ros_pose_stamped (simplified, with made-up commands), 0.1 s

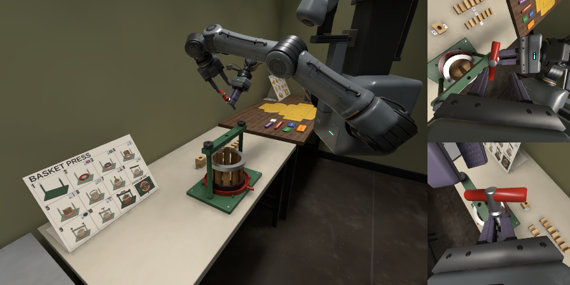R 465 -173 393, 45 38 -81, 58 -81 -5, 14. L 503 -125 479, -47 -38 -79, -80 -19 57, 44. Base. Camera 465 823 664, 8 -90 -44, -100 -8 -2
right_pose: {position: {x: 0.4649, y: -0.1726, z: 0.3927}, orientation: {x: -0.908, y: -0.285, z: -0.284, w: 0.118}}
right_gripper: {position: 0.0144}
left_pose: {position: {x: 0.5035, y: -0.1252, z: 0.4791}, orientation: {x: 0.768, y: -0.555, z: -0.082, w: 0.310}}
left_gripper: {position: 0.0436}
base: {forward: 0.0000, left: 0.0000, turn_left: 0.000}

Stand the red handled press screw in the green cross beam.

right_pose: {position: {x: 0.4590, y: -0.1664, z: 0.4060}, orientation: {x: -0.893, y: -0.317, z: -0.300, w: 0.113}}
right_gripper: {position: 0.0000}
left_pose: {position: {x: 0.5038, y: -0.1253, z: 0.4794}, orientation: {x: 0.768, y: -0.555, z: -0.082, w: 0.310}}
base: {forward: 0.0000, left: -0.0001, turn_left: 0.000}
